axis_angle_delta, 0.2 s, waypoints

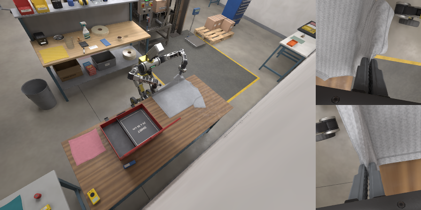R 416 -224 63, -6 0 -100, 100 -2 -6, 5. L 408 269 158, -7 0 -100, -100 3 7, 3. Base. Camera 1309 -1126 1512, -39 46 -80, 63 77 13

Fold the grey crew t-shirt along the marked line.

right position: 0.9 -0.1 0.2; rotation: 0.04 1.00 0.00 2.9; gripper: 0.7
left position: 3.0 -0.1 0.8; rotation: 0.15 0.99 0.00 2.5; gripper: 0.0
base: 0.0 0.0 0.0
